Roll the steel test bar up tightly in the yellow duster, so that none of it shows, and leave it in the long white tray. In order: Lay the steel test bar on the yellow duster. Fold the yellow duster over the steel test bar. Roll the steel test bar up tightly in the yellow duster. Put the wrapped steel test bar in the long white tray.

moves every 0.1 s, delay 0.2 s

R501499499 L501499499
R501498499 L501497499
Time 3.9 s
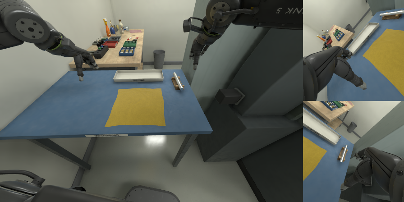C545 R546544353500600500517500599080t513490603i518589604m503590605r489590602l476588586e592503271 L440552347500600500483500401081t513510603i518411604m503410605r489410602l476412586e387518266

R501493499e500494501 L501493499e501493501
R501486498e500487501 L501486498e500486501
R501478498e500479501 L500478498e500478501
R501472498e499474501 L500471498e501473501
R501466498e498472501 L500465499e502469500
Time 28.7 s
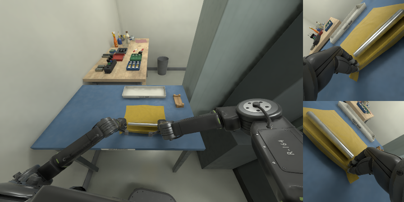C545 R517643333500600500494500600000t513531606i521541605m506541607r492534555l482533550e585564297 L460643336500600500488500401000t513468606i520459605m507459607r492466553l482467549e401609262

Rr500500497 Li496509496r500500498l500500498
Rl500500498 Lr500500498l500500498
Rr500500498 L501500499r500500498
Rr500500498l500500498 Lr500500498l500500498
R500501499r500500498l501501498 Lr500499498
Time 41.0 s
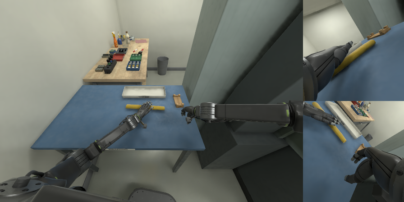C545 R555625341500600500482500598047t512509604i520569605m505570605r492534555l482533550e612545277 L498652370537583542472553420024t547413563i522381583m504371585r485379582l466396571e425617280

L503513529i500498497l500499499
L505505544
L505503550l499501501
L504502543
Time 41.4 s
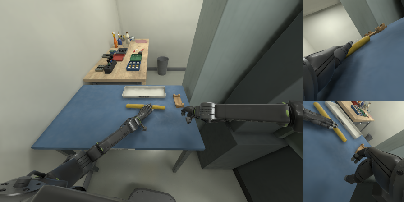C545 R555625341500600500482500598047t512509604i520569605m505570605r492534555l482533550e612545278 L499657371538582542471554421024t547413563i523381583m504371585r485378582l467395569e428619279

L502502532l499504505
L501502518
Ll498504504
Ll498504503
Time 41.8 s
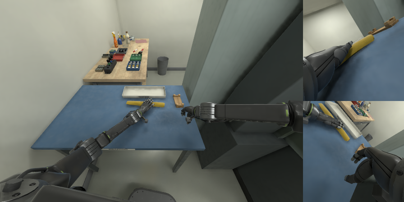C545 R555625341500600500482500598047t512509604i520569605m505570605r492534555l482533550e612545278 L500657386538582542470554421024t547413563i522381583m504371585r485378582l467394568e435614290

Ll498503502
Ll499503501
Ll499502500
L500501499
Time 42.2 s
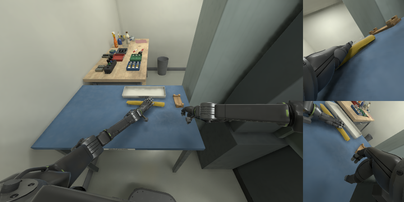C545 R555625341500600500482500598047t512509604i520569605m505570605r492534555l482533550e612545278 L500657388537583543470554421024t547413563i522381583m504371585r485378582l466396571e436613293

L499491499l500502501
L499480497499500500500
L500467496499500501500l501500501
L500462491496499502500l501499501
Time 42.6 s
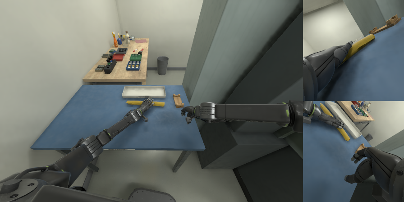C545 R555625341500600500482500598047t512509604i520569605m505570605r492534555l482533550e612545277 L500657387537583542470553421024t547413563i522381583m504371585r485378582l465398571e435612292

L502462482493498505500
L503466474489498507500e474478510
L504468470488498509500l500499499e478478511
L503474472488498508500e484480511
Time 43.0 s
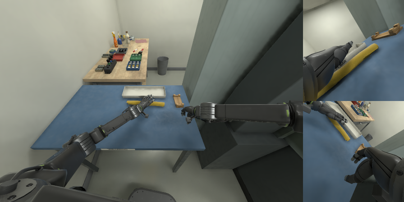C545 R555625341500600500482500598047t512509604i520569605m505570605r492534555l482533550e612545277 L500645384534586538470548418024t547413563i522381583m504371585r485378582l467398573e428608294

L501483481
hold
L500497496
hold
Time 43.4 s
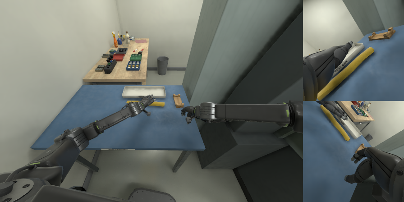C545 R555625341500600500482500598047t512509604i520569605m505570605r492534555l482533550e612545277 L501638376526592529469536412024t547413563i522381583m504371585r485378582l466397572e422603297

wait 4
L500499498
hold
hold
hold
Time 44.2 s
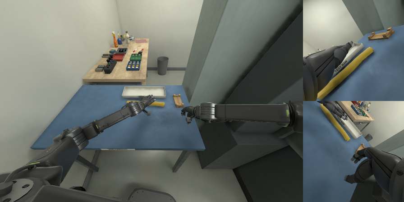C545 R555625341500600500482500598047t512509604i520569605m505570605r492534555l482533550e612545277 L501637376526592528469536412024t547413563i522381583m504371585r485378582l466397572e422602297

hold
Lt507505503i500501501m500501502r500501501
Lt519525515i499510510m500510509r501515512l500505505
Lt513550531i498520516m501522516r503558517l504531516
Lt487571538i498521515m501533516r506582490l512561504
Lt455574527i499520511m501526510r506567461l515562477
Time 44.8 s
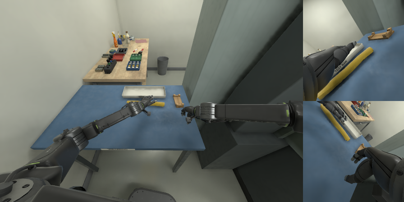C545 R555625341500600500482500598047t512509604i520569605m505570605r492534555l482533550e612545277 L501637376526592528469536412031t559425571i522387590m504377592r486388590l467400575e422602297

Lm501518504r504531458l507537465
Lt472529500l505511476
Lt489512498i500502501r500500494l503500490
R498500499500501500500 L500499498499500501500t492499500i500506502m500503501r500500498l502500496
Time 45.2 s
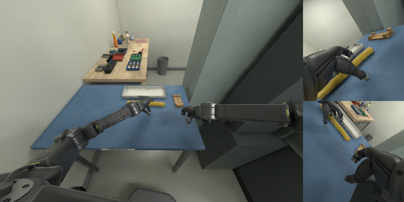C545 R555625341500600500482500598047t512509604i520569605m505570605r492534555l482533550e612545277 L501637376526592528469536412078t527499606i520409603m505407605r492466562l479467561e422602297

R489507502500505500500 L501500487495499504500t495490500i500513501m500508500
R478516506500510501500 L503501474490498508500t497487501i500514501m500512500
R469524509500515501500 L504501464485498511500i500511500m500512500
R465527510500517502500 L504501459483498512500i500504500m500512500
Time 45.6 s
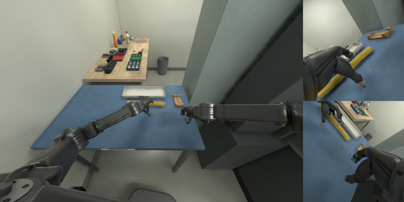C545 R554625341500600500483500599047t512509604i520569605m505570605r492534555l482533550e612546278 L501637375525593527468534411078t514506604i520417606m506413605r492466556l482467551e422602297

R464527510501517502500 L504501458482498513500i500504500m500505500
R465526509501517502500 L504502458482498513500t499498498i500504500m500505500
R474520505501512502500 L503501469486499510500t500503500i500501500m500502500
R485511502501507501500 L502500481t500496500i500504500m500506500r500500499l500500499
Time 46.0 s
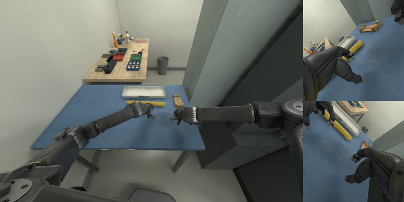C545 R544634345498600499501501600047t512509604i520569605m505570605r492534555l482533550e603554287 L502638362512599511468514406056t513496605i520427606m506428605r492466555l482467550e423601298

R494504500 Lt500497500i500501500m500501500r500499500
Lt500498499r500500501
Lt500497500r500500501
Li500502500m500502500
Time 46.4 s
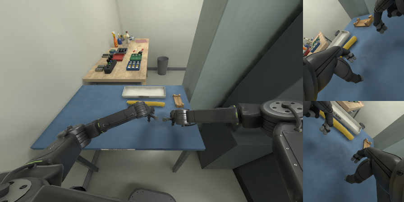C545 R537639346497600500511500599047t512509604i520569605m505570605r492534555l482533550e596559292 L502639354504600499468500405049t513493605i520431606m506431605r492466555l482467550e425600299

Lt500499500i500501500m500501500 B502501501
Lt500499500i500499500m499500500 B509503505
Li500499500m500499500 B520507510
L499501502 B531511515
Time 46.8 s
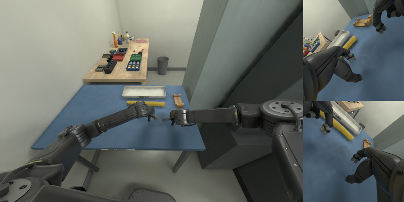C545 R537639347497600501511500599047t512509604i520569605m505570605r492534555l482533550e596560292 L502639354503600499468500405047t513491605i520432606m506432605r492466556l482467550e425600300

B540514519
B546516522
B549517524
B548517524
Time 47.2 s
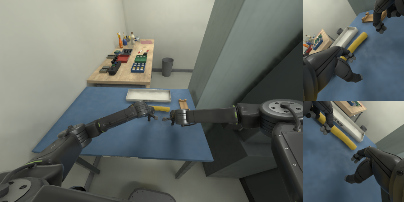C545 R537639347497600501511500599047t512509604i520569605m505570605r492534555l482533550e596560289 L502639355503600499468500405047t513491605i520431606m506431605r492466556l482467550e426600298

B545515523
B539513519
B530510515
B519507510
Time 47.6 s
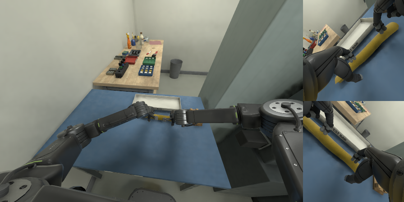C545 R537639346497600500511500599047t512509604i520569605m505570605r492534555l482533550e596559291 L502639354503600499468500405047t513491605i520431606m506431605r492466556l482467550e425600299

B509503505
hold
hold
hold
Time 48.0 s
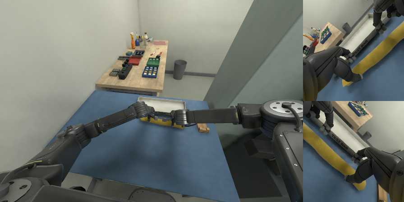C545 R537639345497600500511500599047t512509604i520569605m505570605r492534555l482533550e596559290 L502639353504600499468500405047t513491605i520431606m506431605r492466556l482467550e425600298

hold
hold
hold
hold
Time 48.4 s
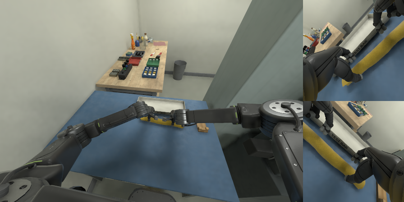C545 R537639347497600500511500599047t512509604i520569605m505570605r492534555l482533550e596560292 L502639354503600499468500405047t513491605i520431606m506431605r492466556l482467550e425600300

hold
hold
hold
R502506501 L502506502
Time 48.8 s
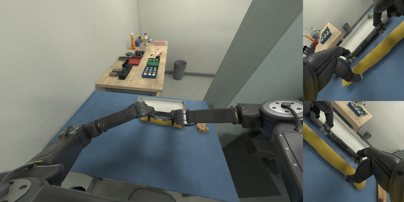C545 R537639347497600501511500599047t512509604i520569605m505570605r492534555l482533550e596560292 L502639354503600499468500405047t513491605i520431606m506431605r492466556l482467550e425600300

R504512502500501500500 L504513503
R504520501 L504520502
R503524501 L502524501
R501523499 L500523500
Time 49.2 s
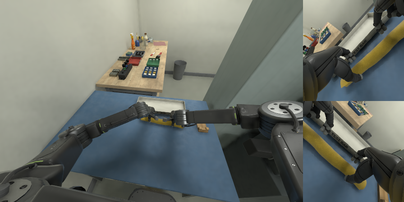C545 R538641347497600500512500599047t512509604i520569605m505570605r492534555l482533550e596561292 L503641355503600499468500405047t513491605i520431606m506431605r492466556l482467550e426601300

R500518499 L500518499
R500511499 L500511499
R500505499
hold
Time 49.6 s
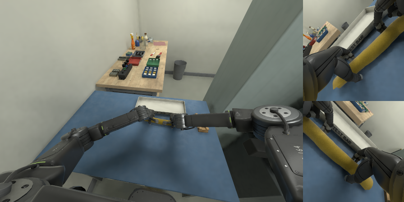C545 R538648347497600500512500599047t512509604i520569605m505570605r492534555l482533550e594565292 L503648355503600499468500405047t513491605i520431606m506431605r492466556l482467550e427603298

Rt500504500i500497500m500498500 Lt500498500i500503500m500502501
Rt500510500i500491500m500492500 Lt500493500i500508500m500508501
Rt500513500i500488500m500488500 Lt500488500i500512500m500512501
Rt500512500i500488500m500489500 Lt500489500i500513500m500512500
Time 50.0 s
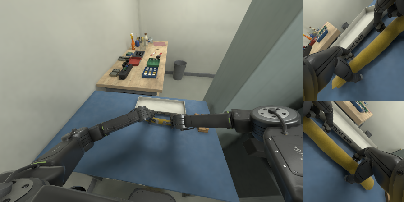C545 R538649348497600501512500599046t512510604i520567605m505569605r492534555l482533550e594566292 L504649356503600499468501405046t513490605i520432606m505431605r492466556l482467550e427604298

Rt500512500i500490501m500489501 Lt500489500m500513500
Rt500511500i499495500m500496501 Li500507500m500506500
Rt500506499i499495499m500495500 Lt500494500m500506500
Rt501508498i499493498m500497499 Lt500492498i499507499m500504499
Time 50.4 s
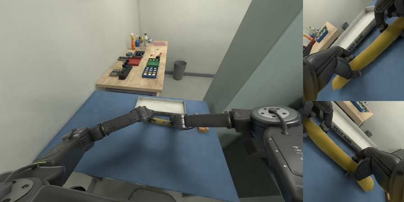C545 R538649348497600500512500599024t512518605i521555606m505555605r492534555l482533550e594566293 L504649356503600499468500405024t513481605i520444606m506445606r492466556l482467550e427604299

Rt502520494i498487497m499491497r500500498l500500499 Lt501479494i498513496m499510496r500500498l500500499
Rt503531489i497483494m499487494l500500498 Lt503468488i497518493m499515493l500500498
Rt503534487i497482493m499486493r500500497l501500498 Lt503467487i497519493m499515493r500500497l501500498
Rl501501498 Lt503466486m499516493l501500498
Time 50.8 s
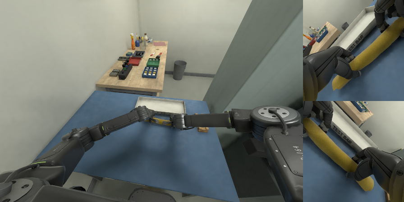C545 R538649348497600500512500599022t513519605i520554606m505553605r492534554l482533549e594566293 L504648356504600499468500405022t513481605i520445606m505446605r492466555l482467549e427604298

Ri498483494r500500498l501501498 Lr500500498l501500498
Rm500487495r500500498l500500498 Lm499515493r500500498l500500498
Rr500500498l500500498 Lr500500498l500500498
Rm500487494r500500498l500500498 Lr500500498l500500498
